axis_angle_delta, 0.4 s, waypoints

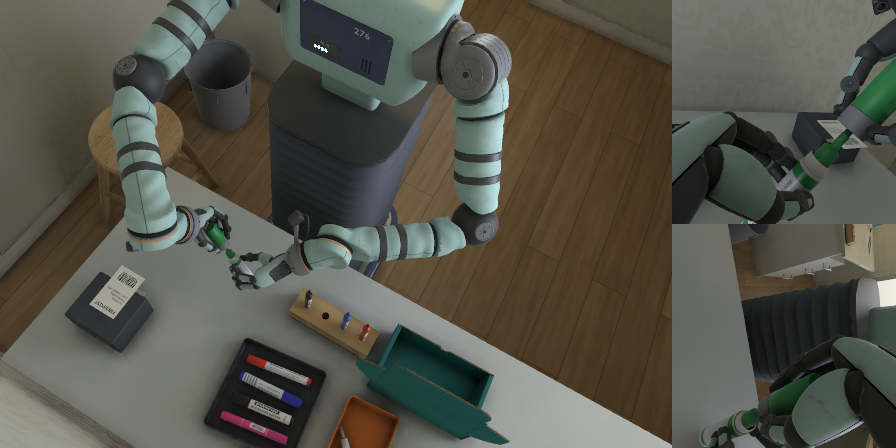R 473 -41 205, 1 48 -88, -94 -29 -16, 18, tips 13 25 104, 18 55 105, 3 56 105. L 474 2 143, -1 -84 -54, -100 1 0, 16, tips 14 -24 105, 19 -52 106, 4 -54 105. Base. Camera 803 296 1181, -44 -15 -89, -48 87 9

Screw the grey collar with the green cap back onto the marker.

right position: 0.1 1.7 -2.9; rotation: -0.84 -0.36 -0.42 1.1; gripper: 0.3; thumb: 0.0 1.0 -0.3; index: 0.0 -0.6 -0.2; middle: 0.0 -0.4 -0.2
left position: 0.0 0.0 0.0; rotation: -1.00 0.00 -0.04 0.1; gripper: 0.1; thumb: 0.2 -1.6 -0.5; index: -0.1 1.2 -0.4; middle: -0.1 0.4 -0.2
base: 0.0 0.0 0.0
